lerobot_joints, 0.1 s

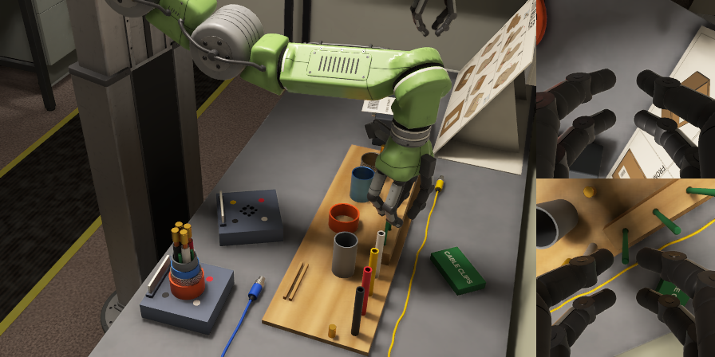R joints -11 14 35 48 40 -118 -20, 571 -99 930, 0 0 -100, 33 94 0, 17, tips 18 -16 146, 18 16 147, -18 16 147, -18 -16 147. L joints 54 37 -28 100 125 143 -75, 354 575 957, 0 -1 -100, 82 58 0, 15, tips 18 16 147, 18 -15 147, -18 -15 147, -18 15 147. Torso joints 847. Base. Camera 841 -904 1626, -44 66 -61, 83 55 0
{"right_j1.pos": -11.2, "right_j2.pos": 14.1, "right_j3.pos": 34.6, "right_j4.pos": 47.5, "right_j5.pos": 40.1, "right_j6.pos": -118.3, "right_j7.pos": -19.7, "right_grip.pos": 13, "right_thumb_x.pos": 18.4, "right_thumb_y.pos": -16.3, "right_thumb_z.pos": 146.4, "right_index_x.pos": 18.4, "right_index_y.pos": 16.2, "right_index_z.pos": 146.6, "right_middle_x.pos": -18.4, "right_middle_y.pos": 16.4, "right_middle_z.pos": 146.7, "right_ring_x.pos": -18.4, "right_ring_y.pos": -16.3, "right_ring_z.pos": 146.7, "left_j1.pos": 54.4, "left_j2.pos": 37.3, "left_j3.pos": -27.5, "left_j4.pos": 100.2, "left_j5.pos": 124.5, "left_j6.pos": 142.7, "left_j7.pos": -75.0, "left_grip.pos": 12, "left_thumb_x.pos": 18.4, "left_thumb_y.pos": 15.5, "left_thumb_z.pos": 146.6, "left_index_x.pos": 18.4, "left_index_y.pos": -15.4, "left_index_z.pos": 146.8, "left_middle_x.pos": -18.4, "left_middle_y.pos": -15.4, "left_middle_z.pos": 146.8, "left_ring_x.pos": -18.4, "left_ring_y.pos": 15.4, "left_ring_z.pos": 146.8, "t1.pos": 846.6, "forward.pos": 0.0, "left.pos": 0.0, "turn_left.pos": 0.0}

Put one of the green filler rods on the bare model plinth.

{"right_j1.pos": -11.2, "right_j2.pos": 14.0, "right_j3.pos": 34.6, "right_j4.pos": 47.6, "right_j5.pos": 40.1, "right_j6.pos": -118.3, "right_j7.pos": -19.7, "right_grip.pos": 9, "right_thumb_x.pos": 18.4, "right_thumb_y.pos": -12.3, "right_thumb_z.pos": 146.4, "right_index_x.pos": 18.4, "right_index_y.pos": 11.2, "right_index_z.pos": 146.6, "right_middle_x.pos": -18.4, "right_middle_y.pos": 11.4, "right_middle_z.pos": 146.7, "right_ring_x.pos": -18.4, "right_ring_y.pos": -11.3, "right_ring_z.pos": 146.7, "left_j1.pos": 54.4, "left_j2.pos": 37.3, "left_j3.pos": -27.5, "left_j4.pos": 100.2, "left_j5.pos": 124.5, "left_j6.pos": 142.6, "left_j7.pos": -75.0, "left_grip.pos": 12, "left_thumb_x.pos": 18.4, "left_thumb_y.pos": 16.2, "left_thumb_z.pos": 145.9, "left_index_x.pos": 18.4, "left_index_y.pos": -15.7, "left_index_z.pos": 146.9, "left_middle_x.pos": -18.4, "left_middle_y.pos": -15.7, "left_middle_z.pos": 146.9, "left_ring_x.pos": -18.4, "left_ring_y.pos": 15.7, "left_ring_z.pos": 146.9, "t1.pos": 846.6, "forward.pos": -0.1, "left.pos": -0.1, "turn_left.pos": 0.0}
